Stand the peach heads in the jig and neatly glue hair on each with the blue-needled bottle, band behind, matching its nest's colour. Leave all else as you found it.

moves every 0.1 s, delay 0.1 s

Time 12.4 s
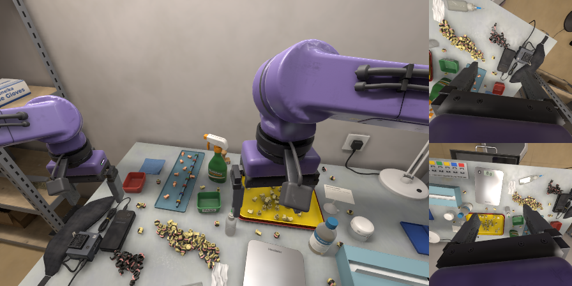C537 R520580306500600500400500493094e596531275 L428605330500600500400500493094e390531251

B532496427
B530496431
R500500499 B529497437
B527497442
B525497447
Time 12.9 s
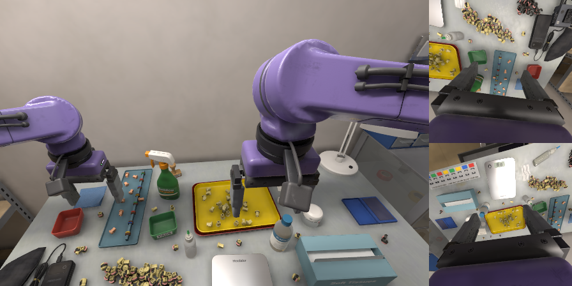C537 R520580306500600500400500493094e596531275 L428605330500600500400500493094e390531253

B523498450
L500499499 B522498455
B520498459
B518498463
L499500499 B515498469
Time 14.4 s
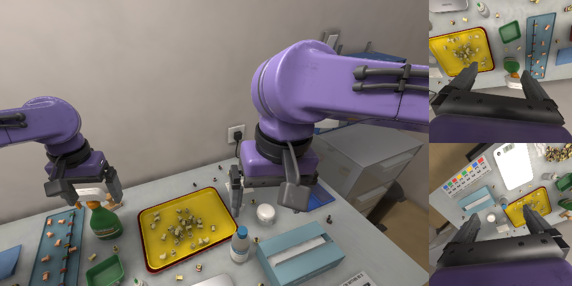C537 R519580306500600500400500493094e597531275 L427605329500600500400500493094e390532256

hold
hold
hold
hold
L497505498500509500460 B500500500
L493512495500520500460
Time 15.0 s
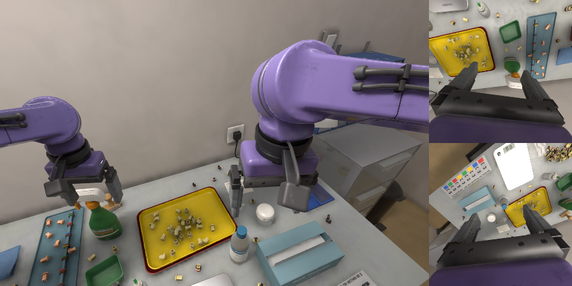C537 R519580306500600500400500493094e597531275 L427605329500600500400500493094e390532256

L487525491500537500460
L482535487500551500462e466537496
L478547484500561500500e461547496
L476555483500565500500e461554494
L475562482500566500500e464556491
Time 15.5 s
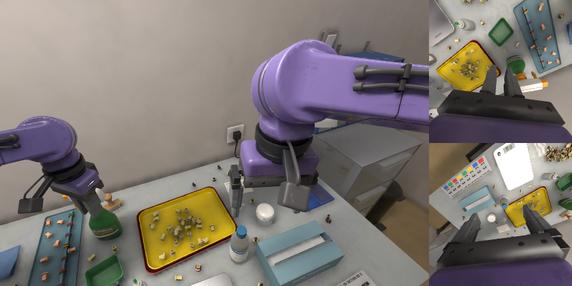C537 R519580306500600500400500493094e597531275 L423614326500600500408500540020e381541255

L473566481500566500500e467558487
L468563476500566500500e469561477
L461558472500562501500e471566465
L453551466500543501500
L449545463500518501500
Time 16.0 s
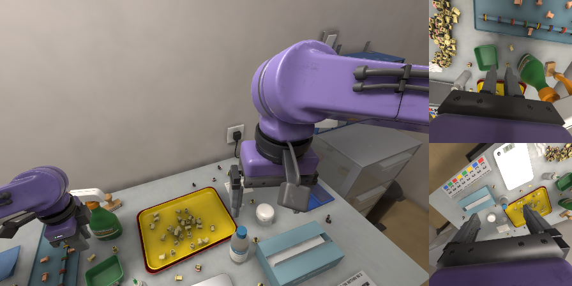C537 R519580306500600500400500493094e597531274 L411639318500600500473500596020e367564249

L450539463500485500500
L455534466500460500500
L461530471500442500500
L466526475500435501500
L470524479499432501500
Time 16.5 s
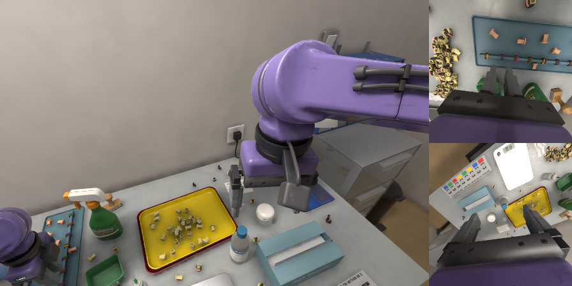C537 R519580306500600500400500493094e597531275 L393654305501600500461500592020e365597225

L474522481499433501500e510518475
L479521485499442501500
L484518489500455501500
L491512494500473501500
L495506497500486500500
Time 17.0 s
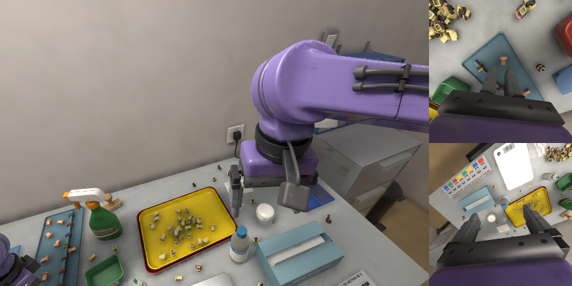C537 R519580306500600500400500493094e597531275 L383663298500600500406500533020e369604215

L499502499500495500500
hold
hold
hold
L500503501500499500500
L499507501500498500500
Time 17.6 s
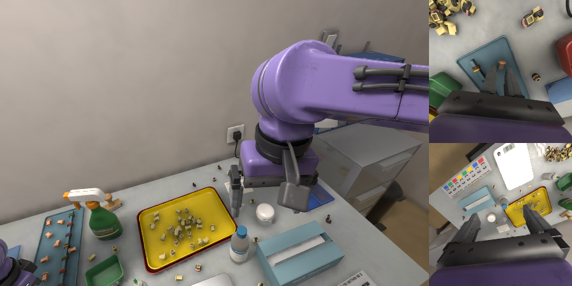C537 R519580306500600500400500493094e597531275 L382665297500600500402500521020e369605214

L499509501
L499510501
L500508500
hold
hold
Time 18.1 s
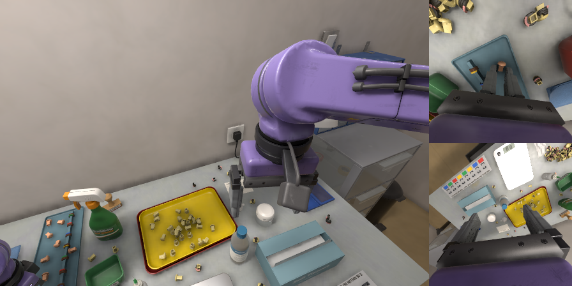C537 R519580306500600500400500493094e597531275 L381668297500600500402500520020e369605215

hold
hold
L500500500500500500488
hold
hold
hold
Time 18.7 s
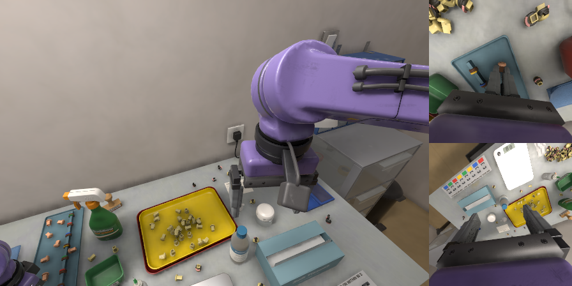C537 R519580306500600500400500493094e597531275 L381668297500600500402500520009e369605215

hold
L501500500500500500497
L501500500500500500505
hold
L500500500
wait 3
L500495500
L500490500
L500483500
L501478501
L508476503e497494504
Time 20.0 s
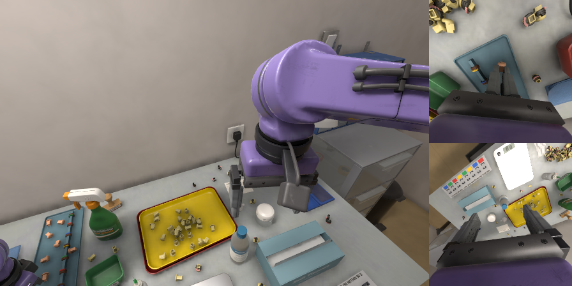C537 R519580306500600500400500493094e597531275 L381665297500600500402500520009e369604214

L518472507500498500500e494489512
L533463514500490500500e489477524
L545453520500479500500e485462536
L554444526500464500500e485450549
L557440529500452500500
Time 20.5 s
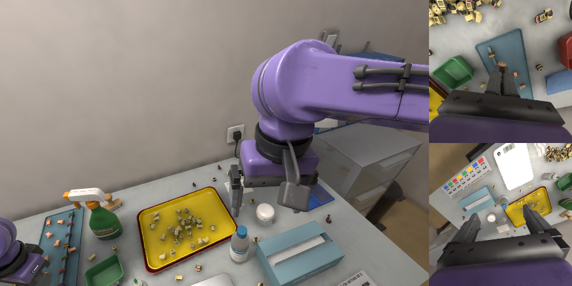C537 R519580306500600500400500493094e597531275 L391651302499600500400499507009e366598220

L555438533500443499500
L552437536500439499500
L548437540500438499500
L545436544500437499500
L541436549501437500500
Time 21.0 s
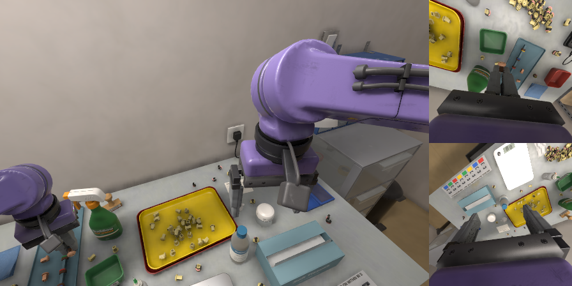C537 R519580306500600500400500493094e597531275 L411627315499600499422499437009e365573243

L537438553501438500500
L533451560501440500500e548441548
L531467565502444500500e552455549
L526482561502459499500e546473546
L520492551e537486538
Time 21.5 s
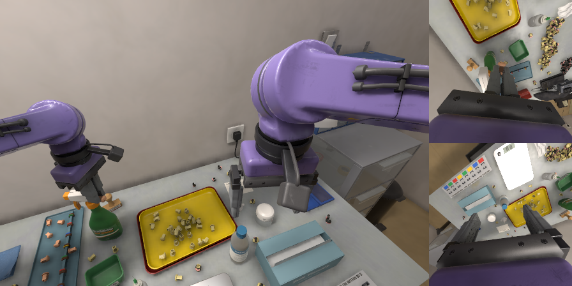C537 R519580306500600500400500493094e597531275 L425608337499600499492499400009e381547263

L512496533e523495524
Le511499513
L501499507501499500500
hold
hold
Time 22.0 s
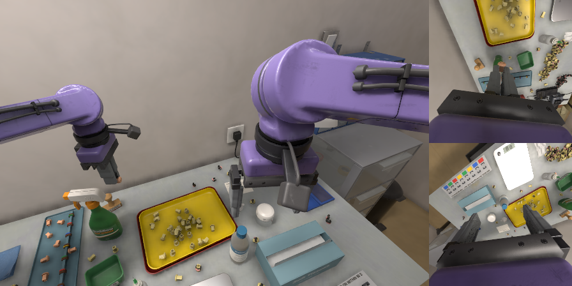C537 R519580306500600500400500493094e597531275 L429606347500600500505500400009e390543273

hold
L500500500 B500500498
B498500493
B496500484
B494500474
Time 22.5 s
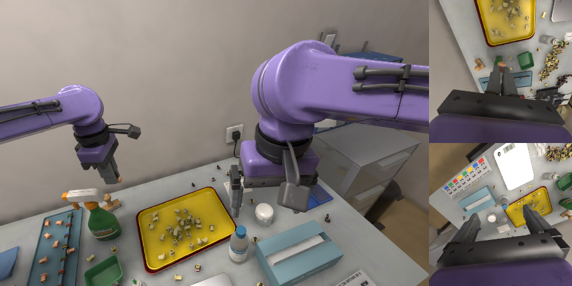C537 R519580306500600500400500493094e597531275 L429607347500600500506500400009e391543273

L502499499 B492500464
B490500456
L502500500 B488501448
R501500499 L501500500 B486501440
B485501434
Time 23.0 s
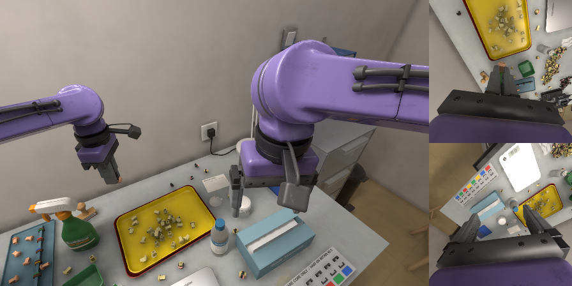C537 R519580306500600500400500493094e596531277 L429607347500600500506500400009e390543271

L501499500 B483501429
B482501423
B481501418
R501499499 B481502414
L501500500 B480502411
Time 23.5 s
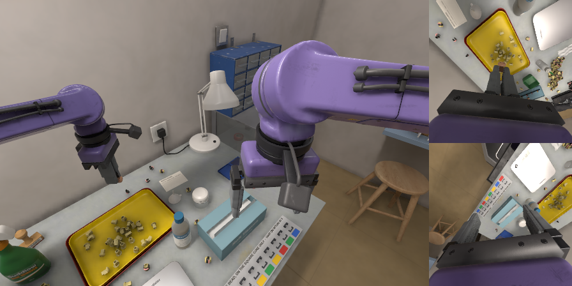C537 R519580306500600500400500493094e595531278 L430607347500600500506500400009e389543271

B479502409
B478502410
B479502410
B479502411
B480502412
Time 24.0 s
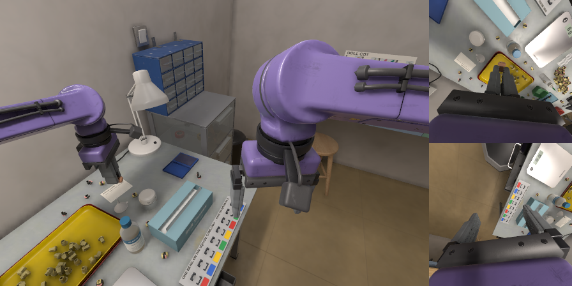C537 R520580306500600500400500493094e595531279 L430607348500600500506500400009e389543271

B480502416
B481502420
B482502426
R499500499 B484501432
B486501438
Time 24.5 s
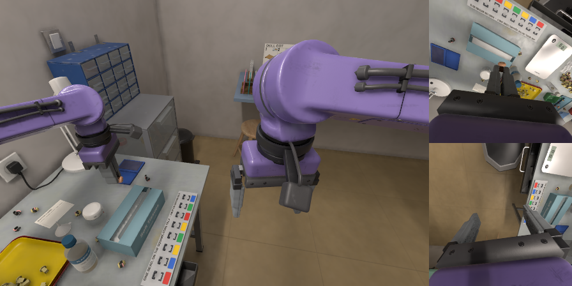C537 R520580306500600500400500493094e596531278 L430607348500600500506500400009e390543272

L498500500 B487501444
B489501451
R499500500 B491501460
B493501469
B494501477
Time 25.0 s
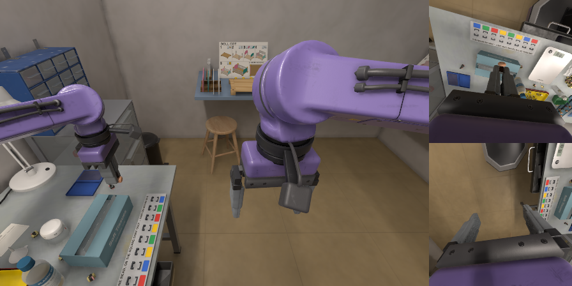C537 R519580306500600500400500493094e596531276 L429606348500600500506500400009e390543273

L498501500 B496501486
L498500499
R499500500
L499500500
hold
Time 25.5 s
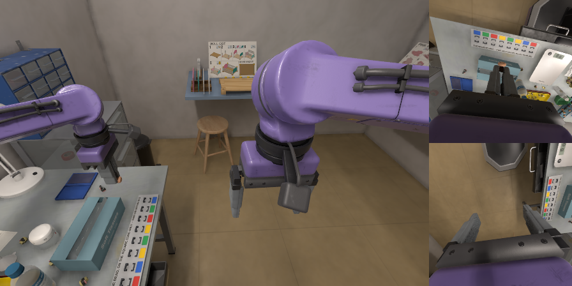C537 R519580306500600500400500493094e597531275 L429607347500600500506500400009e391543273

hold
hold
L500509505 B500500500
L500521511
L500540522
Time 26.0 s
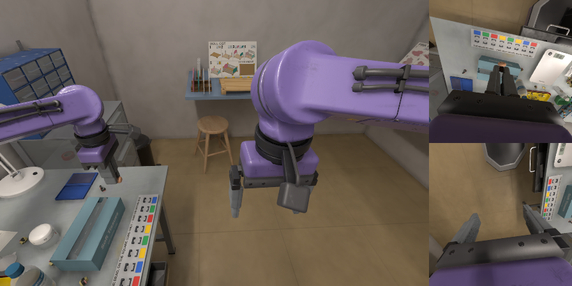C537 R519580306500600500400500493094e597531275 L429608348500600500506500400009e391543273

L500555530e510526530
L500566536500501500500
L501570538
L501572539
L501572539e523546535
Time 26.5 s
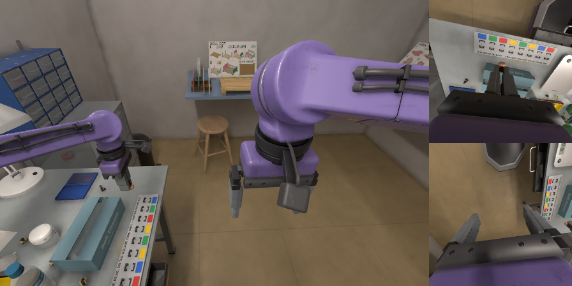C537 R519580306500600500400500493094e597531275 L429629360500600499505499400009e396552284

L500572539502501500500
L500570538
L500560532
L501547525
L501528515
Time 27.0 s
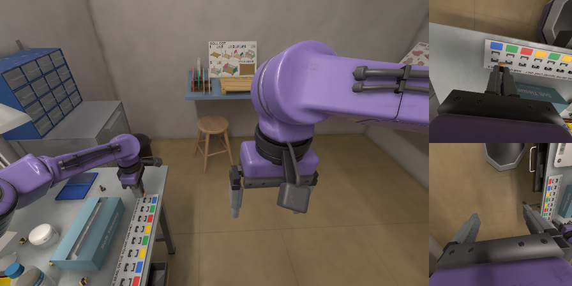C537 R519580306500600500400500493094e597531274 L429656374500600499504499400009e407571298

L501514508
hold
hold
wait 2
L500503500500501499500
L499507500
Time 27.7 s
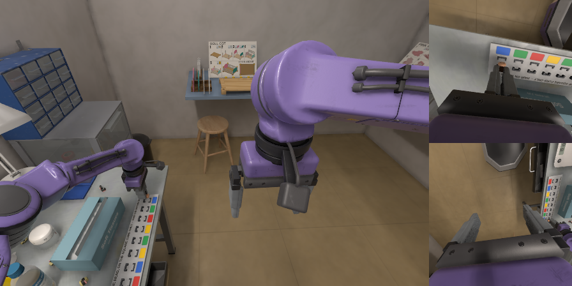C537 R519580306500600500400500493094e597531275 L429661377500600500504500400009e411577300

L499509500
L499509501
L500508500
L500508500
L501506500
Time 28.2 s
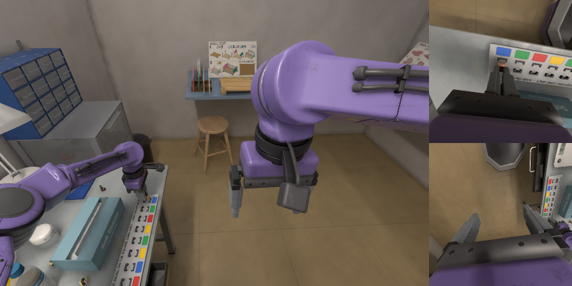C537 R519580306500600500400500493094e597531275 L429664377501600500503500400009e411579301

L500504500
L500502500
L500501500
hold
hold
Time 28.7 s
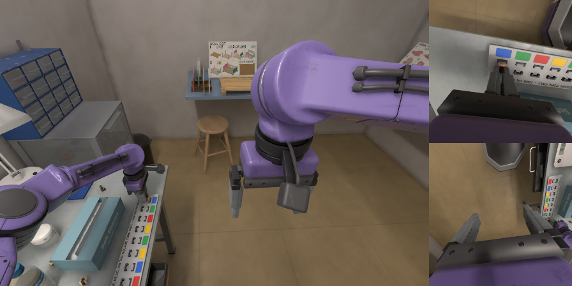C537 R519580306500600500400500493094e597531275 L429666377501600500503500400009e412580301

L500500500500500500511
hold
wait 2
L500498500
L500491500
L499482499500501500500
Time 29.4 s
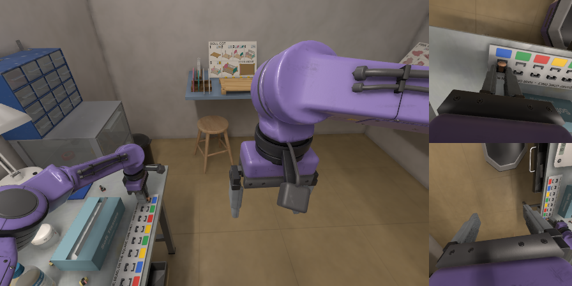C537 R519580306500600500400500493094e597531275 L429666377501600500503500400020e412580301

L496474495500507501500e487485494
L490468489500515502500
L481455480500528503500
L473444472501540504500
L464441463502554506500e446463459
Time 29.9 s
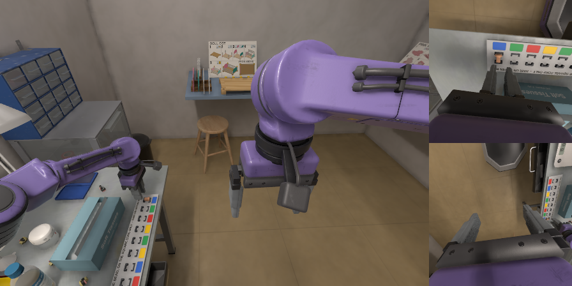C537 R519580306500600500400500493094e597531274 L427656375499600501490500400020e406573298

L459446456503563507500e439472448
L456451452504570507500e435485439
L455453451505572506500e436497431
L455453451507573505500e440508425
L456453451508574504500e447518422
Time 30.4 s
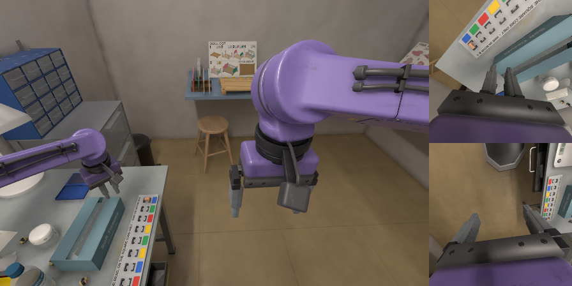C537 R519580306500600500400500493094e597531275 L412635359494599509421501439020e383563278

L457453451509574502500e456526422
L458453451508574500500e466531426
L458453450508573498500
L460455450507572497500
L466461456506562497500
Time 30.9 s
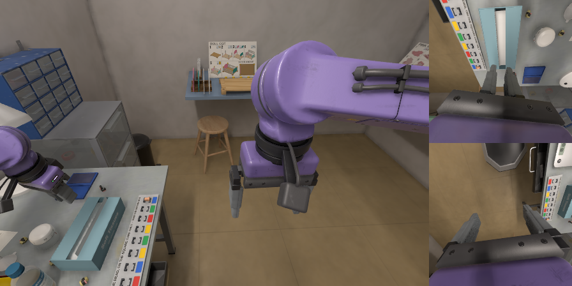C537 R519580306500600500400500493094e597531275 L395617340508597521405501532020e366572249

L474470465504548497500
L484482478502530498500
hold
L497497496500506499500
hold
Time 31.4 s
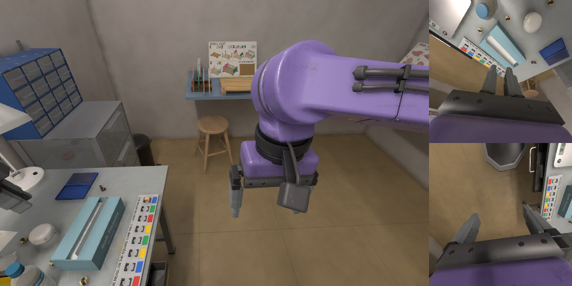C537 R519580306500600500400500493094e597531275 L385606327524596518441500581020e364578238

hold
hold
L500500500 B500500502
B502500508
B504500517
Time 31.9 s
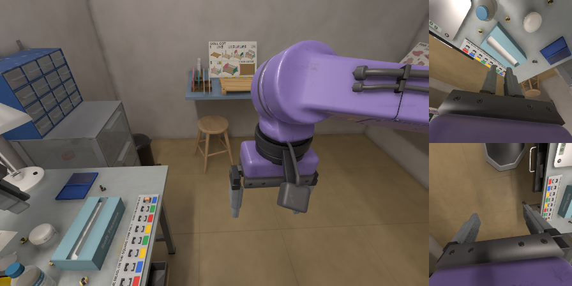C537 R519580306500600500400500493094e597531274 L385605327524595517443500582020e364578238

B506500526
L498501500 B508500535
R499500500 B511500543
R499500500 B513501552
B514501559
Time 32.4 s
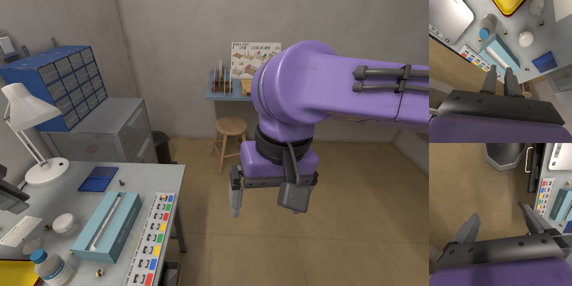C537 R519580306500600500400500493094e598531272 L385605327524595517443500582020e364578239

L499500500 B515501566
B517501570
B518501576
B519501581
R499500501 B520502585
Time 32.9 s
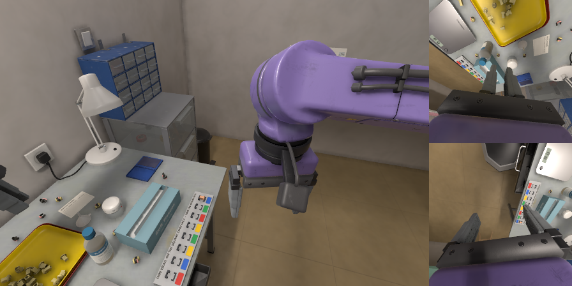C537 R519580306500600500400500493094e598531271 L385605326524595517443500582020e364578240

L499500499 B521502588
B521502589
B521502588
B521502588
B521502587
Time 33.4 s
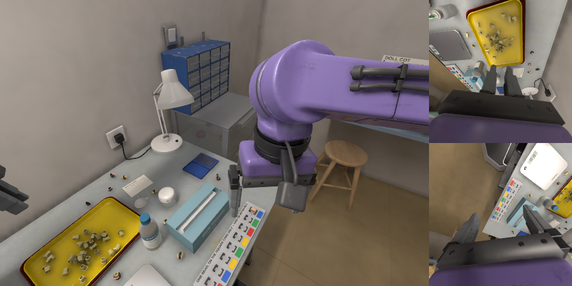C537 R519580306500600500400500493094e598531271 L385605326525595517443500582020e364578240

B520502585
B519502582
B518502578
B517502573
B516502567
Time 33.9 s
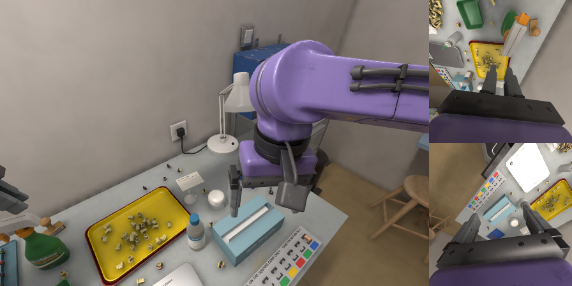C537 R519580306500600500400500493094e598531271 L385605326525595517443500582020e364578240

R501500499 L501500500 B514501560
B513501552
B511501545
L501499500 B509501538
B506501529
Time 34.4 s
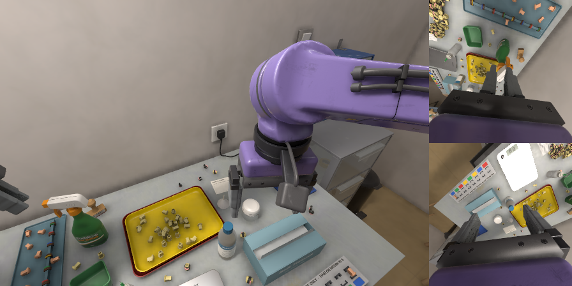C537 R519580306500600500400500493094e598531273 L385606326525595517443500582020e364578238

L501499500 B504501520
L502499500 B502501511
R502500499
L502500501
hold
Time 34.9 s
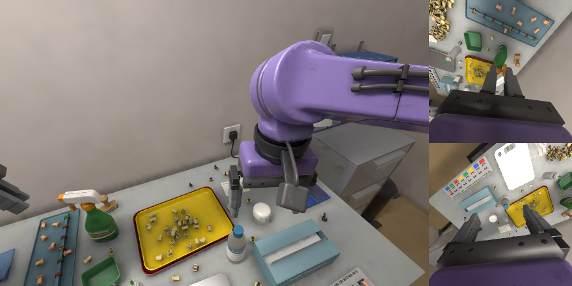C537 R519580306500600500400500493094e597531275 L385605327525595517443500582020e364578237

hold
hold
L500510500 B500500500
L500522501
L501542502
L500558503
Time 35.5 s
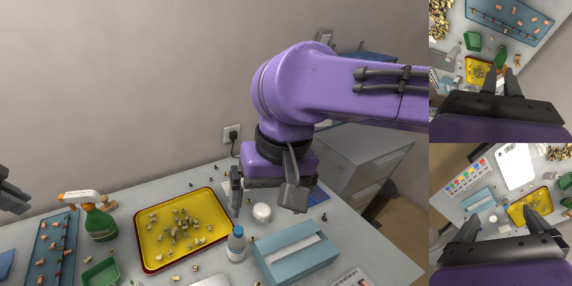C537 R519580306500600500400500493094e597531275 L385608327525595517443500582020e363578237

L500570503
L500575503500501500500
L500576503
L501576503
L500576503
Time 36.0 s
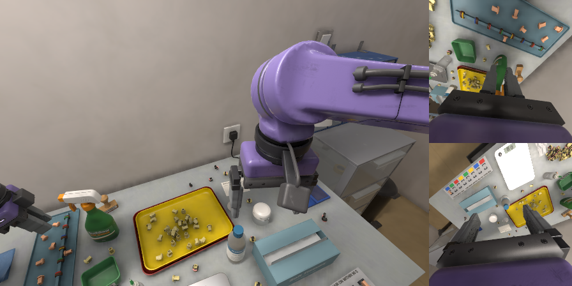C537 R519580306500600500400500493094e597531275 L385633328525595516443501582020e363582236

L500574503
L500563503
L500549502
L500530501
hold
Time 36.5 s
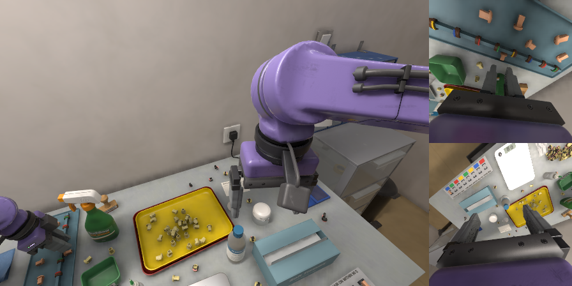C537 R519580306500600500400500493094e597531274 L386660329525595516443501582020e364582241

hold
L500501500500501500500
hold
hold
hold
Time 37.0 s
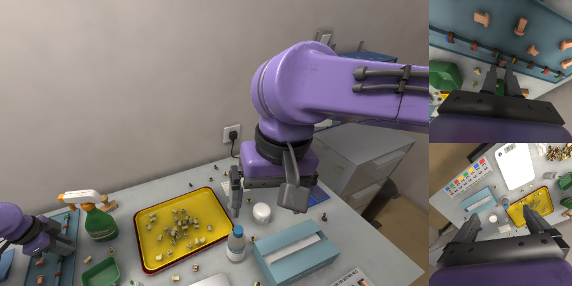C537 R519580306500600500400500493094e597531275 L385664330525595516444500583020e364582242

L501503500500505500500
L502507500500510500500
L502511500500511500500
L501511501
L501509501
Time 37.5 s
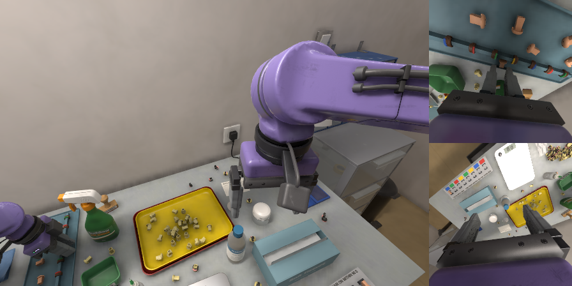C537 R519580306500600500400500493094e597531275 L386665330526596514450500587020e364582244

hold
hold
L500501500
hold
L500500500500500500488
